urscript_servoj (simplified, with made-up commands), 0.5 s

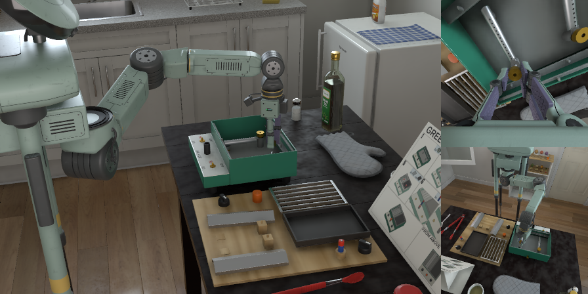R joints -59 108 98 78 70 86 -163, 788 194 124, 0 -1 -100, 57 82 -1, 23. Torso joints 617. Base. Camera 150 -1312 939, 27 85 -45, 95 -31 -4
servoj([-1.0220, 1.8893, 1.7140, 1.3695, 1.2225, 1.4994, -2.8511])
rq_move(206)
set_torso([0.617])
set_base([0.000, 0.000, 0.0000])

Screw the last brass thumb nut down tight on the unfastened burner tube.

servoj([-1.0239, 1.8726, 1.7281, 1.3817, 1.2371, 1.4764, -2.8604])
rq_move(255)
set_base([0.000, 0.000, 0.0001])
